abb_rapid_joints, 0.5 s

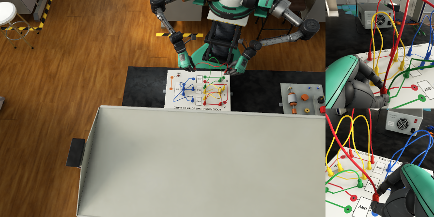R joints 103 53 -84 97 95 -52 40, 598 -98 153, -15 48 -86, 97 24 -3, 1, tips 15 36 124, 16 59 126, 7 45 64, -10 43 57, -21 42 52. L joints 89 67 -79 127 46 -46 100, 548 97 122, 20 -64 -75, -97 -21 -8, 2, tips 15 -33 124, 16 -55 126, 6 -45 63, -10 -43 56, -22 -42 51. Torso joints 165. Base. Camera 1373 78 1396, -34 -20 -92, -33 94 -8
T_ROB_R: MoveAbsJ [103.5,52.8,-83.5,97.2,94.9,-51.9,39.9], vmax, fine, tool0;
T_ROB_R: g_MoveTo 1.2;
T_ROB_R: Set_thumb [15.4,35.5,124.5];
T_ROB_R: Set_index [16.3,58.5,126.2];
T_ROB_R: Set_middle [6.6,45.0,63.5];
T_ROB_R: Set_ring [-10.2,42.7,56.8];
T_ROB_R: Set_little [-21.5,41.9,51.6];
T_ROB_L: MoveAbsJ [89.0,66.8,-79.4,126.8,45.7,-45.9,99.9], vmax, fine, tool0;
T_ROB_L: g_MoveTo 1.7;
T_ROB_L: Set_thumb [15.2,-33.4,124.1];
T_ROB_L: Set_index [16.1,-55.4,125.6];
T_ROB_L: Set_middle [6.4,-44.7,63.1];
T_ROB_L: Set_ring [-10.1,-43.4,55.5];
T_ROB_L: Set_little [-22.0,-42.1,50.7];
Set_torso [164.8];
Set_base [0.0,0.0,0.0];

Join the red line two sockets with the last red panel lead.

T_ROB_R: MoveAbsJ [96.8,44.9,-85.3,93.8,91.9,-40.5,43.1], vmax, fine, tool0;
T_ROB_R: g_MoveTo 0.0;
T_ROB_R: Set_thumb [17.4,50.6,119.4];
T_ROB_R: Set_index [18.0,42.2,120.4];
T_ROB_R: Set_middle [6.6,45.0,62.5];
T_ROB_R: Set_ring [-10.4,42.8,56.7];
T_ROB_R: Set_little [-21.5,41.3,51.1];
T_ROB_L: MoveAbsJ [84.1,66.9,-77.7,130.1,35.1,-51.3,119.1], vmax, fine, tool0;
T_ROB_L: g_MoveTo 0.0;
T_ROB_L: Set_thumb [16.8,-49.1,118.7];
T_ROB_L: Set_index [18.8,-39.0,119.2];
T_ROB_L: Set_middle [6.4,-44.6,62.9];
T_ROB_L: Set_ring [-10.2,-43.6,55.3];
T_ROB_L: Set_little [-21.3,-41.3,50.8];
